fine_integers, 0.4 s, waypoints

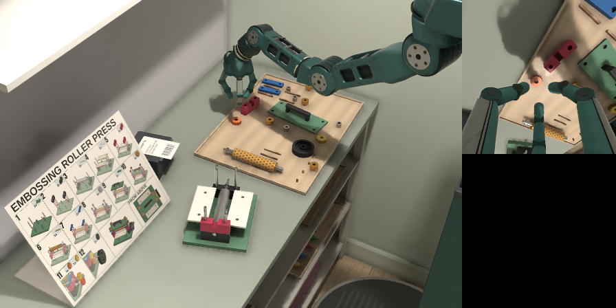R 654 -155 99, -3 3 -100, -100 -5 3, 38, tips 0 -28 153, 24 14 152, -24 14 153. Base. Camera -133 1345 1303, 36 -67 -65, -88 -48 1
65407,-15451,9920,22711,-21688,-680,3824,0,-2755,15260,2352,1358,15207,-2386,1378,15286,0,0,0

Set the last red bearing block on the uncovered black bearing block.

63839,-23419,8774,20202,-24027,7,3838,0,-2764,15259,2256,1329,15206,-2377,1373,15291,-1,0,3
